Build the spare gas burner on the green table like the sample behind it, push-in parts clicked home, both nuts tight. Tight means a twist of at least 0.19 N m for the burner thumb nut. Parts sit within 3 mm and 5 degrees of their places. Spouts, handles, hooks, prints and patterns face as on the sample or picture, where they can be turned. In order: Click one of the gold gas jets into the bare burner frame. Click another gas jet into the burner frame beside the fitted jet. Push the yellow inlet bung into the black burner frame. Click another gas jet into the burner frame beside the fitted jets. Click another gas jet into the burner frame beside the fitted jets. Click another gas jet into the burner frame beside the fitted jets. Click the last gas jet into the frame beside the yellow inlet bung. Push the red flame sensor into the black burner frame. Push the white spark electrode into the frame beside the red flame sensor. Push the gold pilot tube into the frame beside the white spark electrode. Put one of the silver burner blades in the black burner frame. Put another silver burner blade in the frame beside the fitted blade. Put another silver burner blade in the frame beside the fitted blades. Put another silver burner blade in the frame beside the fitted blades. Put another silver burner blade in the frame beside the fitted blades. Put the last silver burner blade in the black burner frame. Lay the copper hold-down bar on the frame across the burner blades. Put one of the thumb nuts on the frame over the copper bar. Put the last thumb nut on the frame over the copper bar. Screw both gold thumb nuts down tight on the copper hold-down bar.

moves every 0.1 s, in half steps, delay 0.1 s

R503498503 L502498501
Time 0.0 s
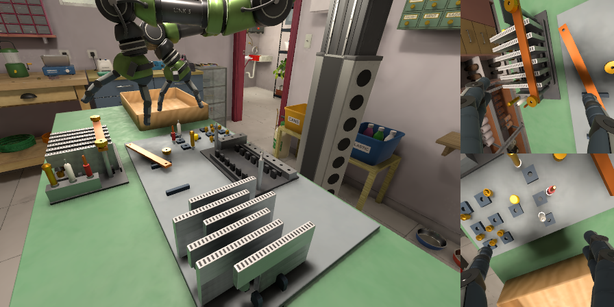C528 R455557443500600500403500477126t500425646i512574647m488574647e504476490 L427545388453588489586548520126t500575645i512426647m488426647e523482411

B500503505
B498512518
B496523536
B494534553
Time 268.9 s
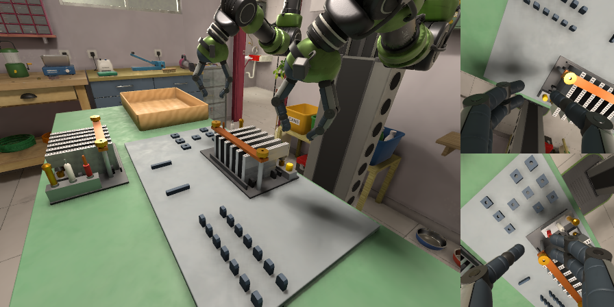C528 R487540420500600500600500502036t500473645i512526646m488526646e555505487 L534540347500600500419500559036t500527646i512474647m488474647e610504393

hold
hold
hold
hold
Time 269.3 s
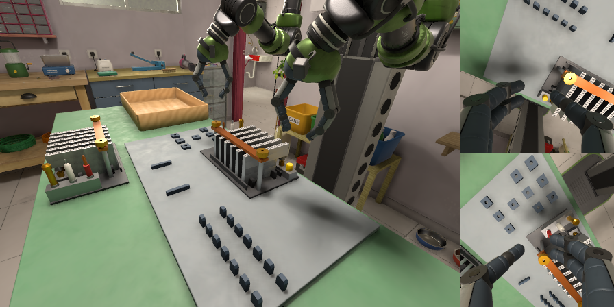C528 R487540420500600500600500502036t500473645i512526646m488526646e555505487 L534540347500600500419500559036t500527646i512474647m488474647e610504393

done
